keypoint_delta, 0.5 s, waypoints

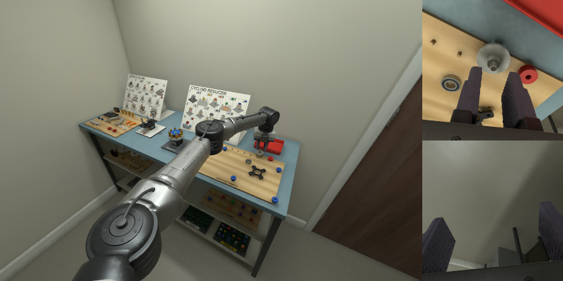R 261 292 -490, 0 100 0, 10 0 -99, 94. L 260 506 671, 0 100 0, 98 0 -20, 26. Base. Head 84 35. Camera 584, 0 57 82, 100 0 0

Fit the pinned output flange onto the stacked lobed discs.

R500500500500500500500500500 L501531508501501500501501500 B500500500
